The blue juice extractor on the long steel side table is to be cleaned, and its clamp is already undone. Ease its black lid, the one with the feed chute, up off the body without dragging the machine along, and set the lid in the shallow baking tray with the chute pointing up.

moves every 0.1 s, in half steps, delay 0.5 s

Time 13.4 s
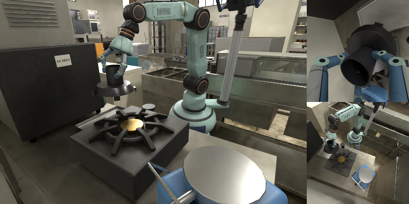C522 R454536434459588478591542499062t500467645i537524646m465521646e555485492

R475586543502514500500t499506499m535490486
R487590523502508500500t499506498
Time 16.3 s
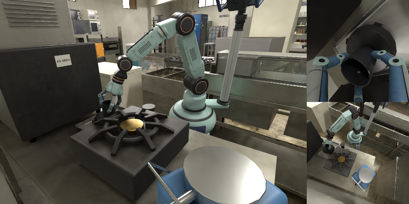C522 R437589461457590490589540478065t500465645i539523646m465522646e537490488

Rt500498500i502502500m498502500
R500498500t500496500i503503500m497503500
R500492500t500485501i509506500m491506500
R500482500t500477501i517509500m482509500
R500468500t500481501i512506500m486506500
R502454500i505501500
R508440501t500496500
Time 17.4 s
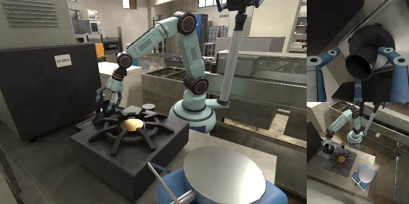C522 R437582461457590490589541478104t500441647i553532647m449530646e540489489

R528430505
R522442505
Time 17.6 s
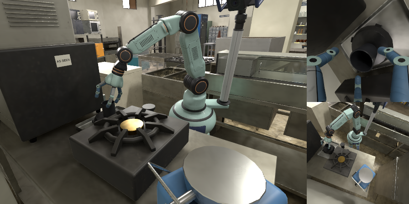C522 R439575461457590490589541478105t500440647i553531647m448530646e544488490

R516458504
R508476503
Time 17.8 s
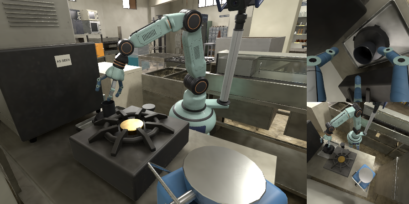C522 R441566462456590490589541478105t500440647i553530647m448530646e548486492

R502492500
hold
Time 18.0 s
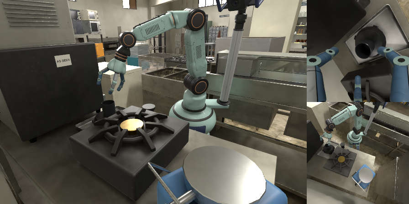C522 R445556463456589490589541478105t500440647i553530647m448530646e553485494

R500500500
hold
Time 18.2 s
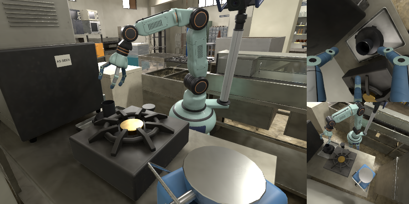C522 R446553463457590490589541478105t500440647i553530647m448530646e556485494

hold
hold
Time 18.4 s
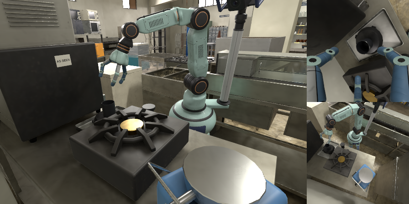C522 R447552463457590491589541478105t500440647i553530647m448530646e556485495

hold
hold
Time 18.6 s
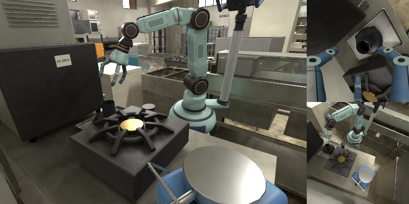C522 R447552463457590491589540478105t500440647i553530647m448530646e556485495

hold
hold
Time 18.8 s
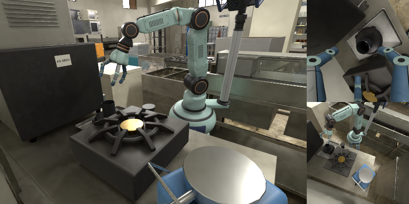C522 R447552463457590491589540478105t500440647i553530647m448530646e556485495

hold
hold
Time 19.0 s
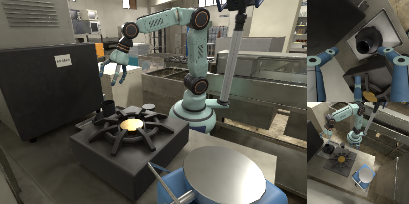C522 R447552463457590491589540478105t500440647i553530647m448530646e556485495

hold
hold
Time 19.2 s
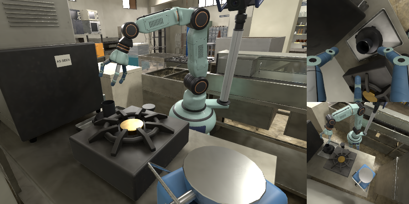C522 R447552463457590491589540478105t500440647i553530647m448530646e556485495

done
